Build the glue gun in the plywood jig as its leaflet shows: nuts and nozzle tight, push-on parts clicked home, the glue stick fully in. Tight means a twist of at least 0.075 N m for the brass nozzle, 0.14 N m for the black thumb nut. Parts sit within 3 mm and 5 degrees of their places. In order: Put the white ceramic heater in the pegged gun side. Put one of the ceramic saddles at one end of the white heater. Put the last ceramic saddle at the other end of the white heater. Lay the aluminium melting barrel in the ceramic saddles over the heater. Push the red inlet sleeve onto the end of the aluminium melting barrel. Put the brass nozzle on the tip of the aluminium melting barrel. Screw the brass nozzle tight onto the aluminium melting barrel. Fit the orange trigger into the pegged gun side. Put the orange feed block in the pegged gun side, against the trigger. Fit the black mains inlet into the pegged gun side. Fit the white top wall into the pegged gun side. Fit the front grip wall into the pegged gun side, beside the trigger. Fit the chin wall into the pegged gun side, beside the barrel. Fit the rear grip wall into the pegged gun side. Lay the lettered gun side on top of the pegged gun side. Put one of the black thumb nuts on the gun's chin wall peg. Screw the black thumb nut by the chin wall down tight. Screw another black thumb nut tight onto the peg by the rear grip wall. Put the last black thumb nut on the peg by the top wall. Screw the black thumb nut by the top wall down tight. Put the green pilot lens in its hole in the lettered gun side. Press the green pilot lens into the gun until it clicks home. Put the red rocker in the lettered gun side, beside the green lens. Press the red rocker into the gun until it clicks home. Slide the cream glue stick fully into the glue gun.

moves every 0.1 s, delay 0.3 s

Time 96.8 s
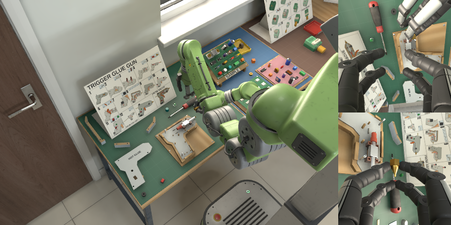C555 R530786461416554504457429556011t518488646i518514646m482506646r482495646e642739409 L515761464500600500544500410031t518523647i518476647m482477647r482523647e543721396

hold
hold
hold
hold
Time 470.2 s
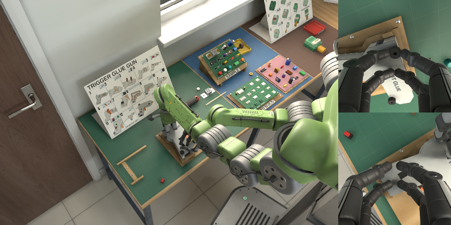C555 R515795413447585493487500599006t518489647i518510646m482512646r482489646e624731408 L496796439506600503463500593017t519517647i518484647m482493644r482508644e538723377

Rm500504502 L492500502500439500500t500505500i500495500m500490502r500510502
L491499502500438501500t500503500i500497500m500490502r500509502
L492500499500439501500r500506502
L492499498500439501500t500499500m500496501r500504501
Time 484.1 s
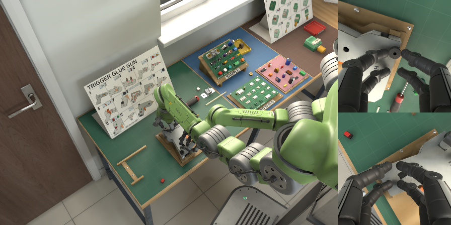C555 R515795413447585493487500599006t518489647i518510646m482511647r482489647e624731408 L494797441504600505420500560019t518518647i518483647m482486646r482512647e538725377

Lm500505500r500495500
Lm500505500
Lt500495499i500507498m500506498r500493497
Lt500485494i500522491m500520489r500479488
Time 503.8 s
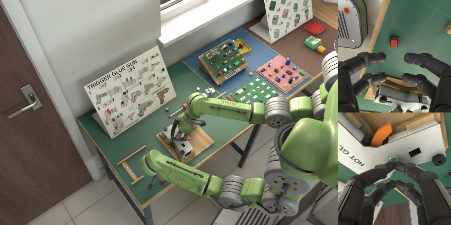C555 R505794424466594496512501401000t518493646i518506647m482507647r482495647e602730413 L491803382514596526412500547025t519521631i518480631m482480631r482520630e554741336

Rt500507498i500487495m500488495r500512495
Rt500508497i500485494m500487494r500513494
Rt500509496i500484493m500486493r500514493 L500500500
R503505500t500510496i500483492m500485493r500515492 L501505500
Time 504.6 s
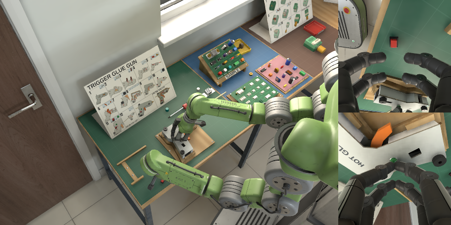C555 R505794424466594496512501401000t518494646i518506647m482507646r482496646e602730413 L491804382514596526411500547025t519521631i518480631m482480631r482520630e554742336

R509479506497508499500t500514492i500477487m500479488r500521488
R519483513493517497500t500514493i500477487m500478488r500522488
R527491521491527494500t500515492i500476486m500477487r500523486
R534498528489535492500t500516491i500474485m500475486r500524485
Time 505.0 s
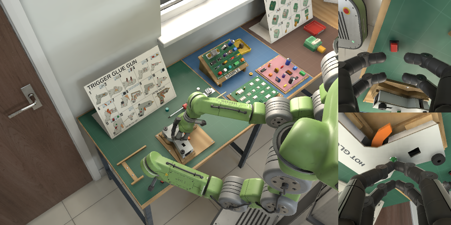C555 R506791425466594497508500400000t519495646i518505646m482506646r482496646e604729413 L491806382514596526412500547025t519521631i518480631m482480631r482520630e554742336

R538502532488540492500t500517491i500473484m500474485r500526484
R541505533488543491500t500517490i500472483m500473484r500526484
R542506533489544491500t500518490i500471482m500472483r500527483
R543506534490545491500t500512493i500480488m500480489r500519489
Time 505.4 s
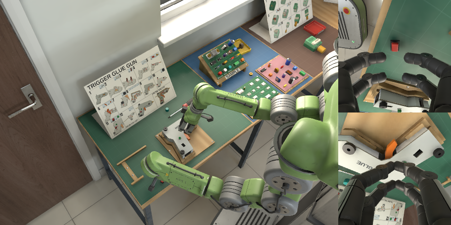C555 R518787435473596496467487406000t518495646i518505646m482506646r482496646e610727415 L491806382514596526412500547025t519521631i518480631m482480631r482520630e554742336

R543506534491546490500t500505497i500490495m500491495r500509495
R542505535492546490500t500500499i500496498m500497498r500503498
R542506535494545490500i500497498m500497498r500503498
R541508535495545490500t500501499m500497498r500503498
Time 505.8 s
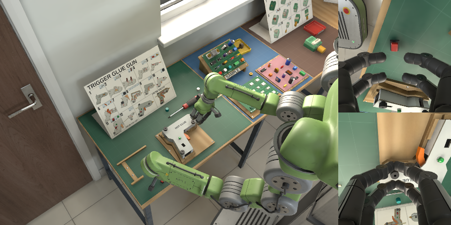C555 R535790449482598495417482448000t518494646i518505646m482506646r482496646e616725417 L491806382514596526412500547025t519521631i518480631m482480631r482520630e554742336

R539509535496545490500
R536510536498544490500m500497499
R532512534499541490500i500497499
R526513531500536491500r500503499
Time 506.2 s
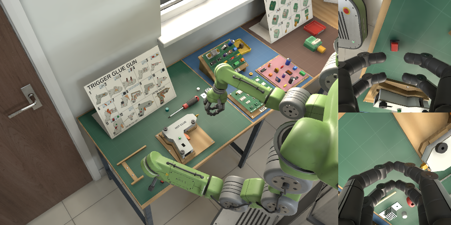C555 R552793463492599494401493511000t518492646i518505646m482508646r482495646e618722420 L491806382514596526412500547025t519521631i518480631m482480631r482520630e554742336

R521512527501530493500t500498501i500502501m500502501r500497501
R516510522501524495500t500500501i500501501m500499501r500499501
R512508517501519496500
R507504509501511497500t500503500i500499500m500497500
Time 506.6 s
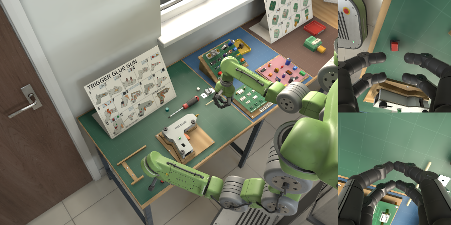C555 R565798477502600493422506563000t518492646i518505646m482508646r482495646e615721427 L491806382514596526411500547025t519521631i518480631m482480631r482520630e554742336

R503501503501504499500t500503498i500494497m500495497r500505497
Rt500511494i500481490m500483491r500517491
Rt500518489i500471482m500473483r500528483
Rt500512493i500480488m500481489r500519489
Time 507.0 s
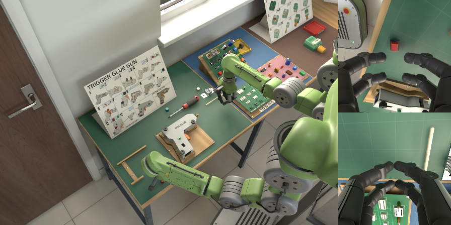C555 R569801483505600493439509579000t518493647i518507647m482507647r482493647e614721430 L491806382514596526411500547025t519521631i518480631m482480631r482520630e554742336

Rt500505498i500491496m500491496r500509496
Rt500499500i500498499m500499499r500501499e499495501 L501503500e500493501
Rr500501499 L501509500e500495501
Ri500498499 L501513500500499501500
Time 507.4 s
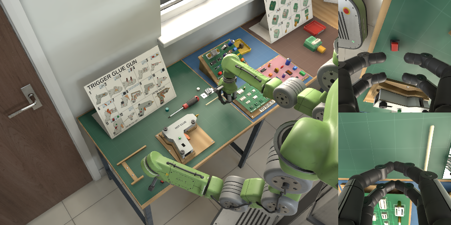C555 R569801483505600493439508579000t518493645i518504646m482506645r482495645e614721430 L491806382514596526412500547025t519521631i518480631m482480631r482520630e554742336

Rm500498499 L502515499
L501509499t500495500i500505500m500505500r500495500
L500505499
Lt500495500i500505500m500505500r500495500
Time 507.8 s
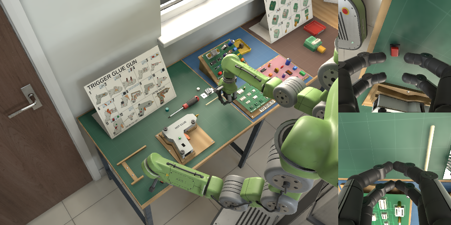C555 R569801483505600493439509579000t518491646i518505646m482507645r482494645e614720430 L492810382513596526411500546025t519521631i518480631m482480631r482520630e554741336

Lt500497500i500505500m500505500r500495500
Rm500497499 L501499500t500498500i500505500m500505500r500495500
Rt500502499 Lt500497500i500505500m500505500r500495500
Ri500497499r500503499 Lt500502500i500500499m500505500r500495500
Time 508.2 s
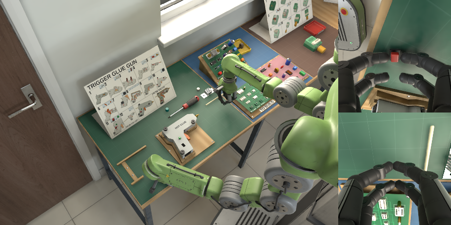C555 R569801483505600493439508579000t518491646i518505646m482507646r482494645e614720430 L492812382513596526411500546013t519515631i518485631m482485631r482514630e554742336

Li500499499m500505500r500495500
Lm500505500r500495500
Lt500498499i500501499m500501499r500499499
Lt500495498i500506498m500504497r500497497
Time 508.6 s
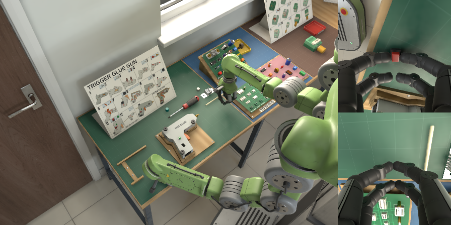C555 R569801483505600493439508579000t518492646i518505646m482507646r482494645e614720430 L492812382513596526411500546013t519516631i518487631m482491631r482508631e554742336

Lt500497500i500502501m500503500r500497500
Li500501500m500501500r500499500
Lt500497499i500504498m500504498r500496498
Rt500502499 Li500505497m500505496r500495497
Lt500495498i500506497m500506497r500494497
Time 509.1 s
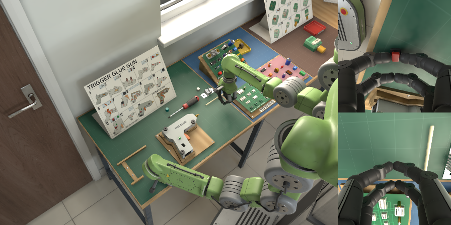C555 R569801483505600493439508579000t518491646i518505646m482507646r482494645e614720430 L492812382513596526411500546010t519514631i518487631m482493631r482507631e554742336

Lm500506497
Li500507497m500507497r500493497
Rm500496499 Lt500494497i500508496m500508496r500493496
Li500509495m500508495r500492495
Rr500504499
Lt500493496i500510494m500509494r500491494
L501494499
Rt500503499i500496498 L501483499
L501471502500497500500t500494497i500509495m500508495r500492496
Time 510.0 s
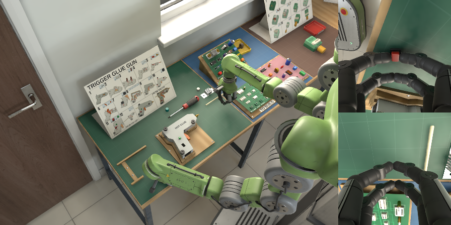C555 R569801483505600493439508579000t518492645i518505646m482507646r482494646e614720430 L492812382513596526411500546010t519513631i518487631m482494630r482506630e554742336

L503464505499492500500t500495497i500508496m500507496r500493496
L507462514498483500500t500494497m500508496r500492496
L514464527497473500500i500510495m500509495r500491495
L521473539497465500500t500493496i500510494
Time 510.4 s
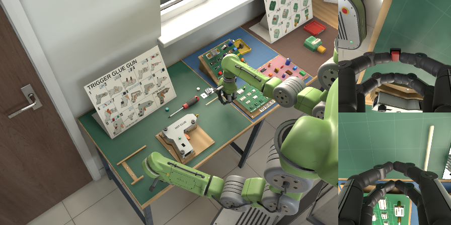C555 R569801483505600493439509579000t518492645i518505646m482507646r482494646e614720430 L492804383512596526410499543010t519513631i518487631m482494630r482506630e556740336

L524484547498461500500m500509494
L525494550500461500500
L524498549502463501500
Ri500497499 L522502544503467501500
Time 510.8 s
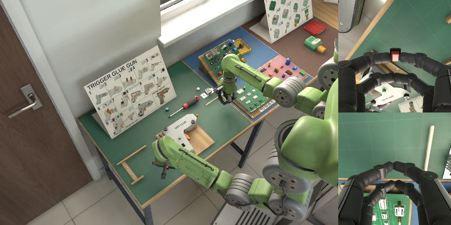C555 R569801483505600493439509579000t518492645i518505646m482507646r482494646e614720430 L498791395500597525400500503010t519513631i518487631m482494630r482506630e562737337

L519506537504471501500
L514511526504478500500
Rt500502499 L508517513503487500500
L503515505501494500500
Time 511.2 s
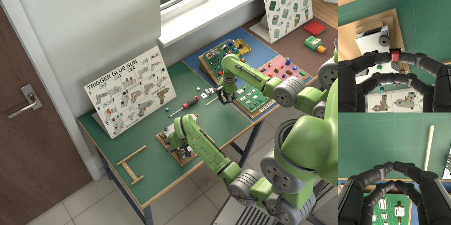C555 R569801484505600493439509579000t518492645i518505646m482507646r482494646e614720430 L507791415487596523411499454010t519513631i518487631m482494630r482506630e564737341

L501508500
L501501499501499500500t499494496i500509495m500508495r500492495
Lt499496498i500506497m500505497r500495497
Lt500497498i500505497m500504498r500496498
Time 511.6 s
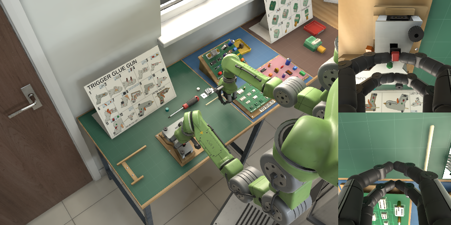C555 R569801484505600493439508579000t518492645i518505646m482507646r482494646e614720430 L510797421482596522421500439010t519513631i518487631m482494630r482506630e564738343

Lt500496498i500507497m500506497r500494497
L500500500501501500500t500495497i500507496m500507496
Rr500503498 L500501501
L501503500
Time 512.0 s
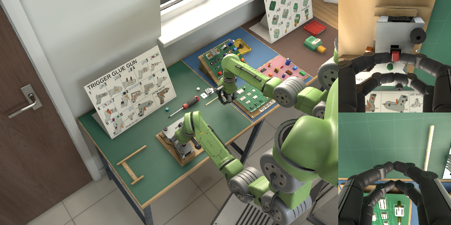C555 R569801484505600493439508579000t518492645i518505646m482507646r482494646e614720430 L510797421482596523421500438010t518513631i518487631m482494631r482506630e564738342

Rm500497498 L501503499
Rr500503499 L501503499
L500503499
Rm500497499 L500504499
